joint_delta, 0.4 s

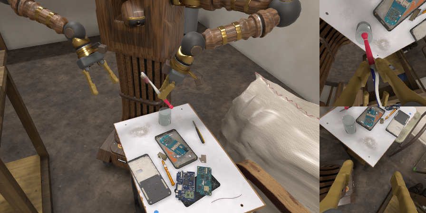R joints 96 30 68 122 63 38 33, 390 23 777, 19 56 -81, 95 -33 0, 80. L joints 100 77 65 133 88 53 164, 350 235 775, 14 -40 -90, 94 34 0, 12. Torso joints 262. Camera 977 486 1298, -70 -29 -65, -38 92 0

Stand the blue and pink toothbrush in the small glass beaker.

L444511470495455387483488
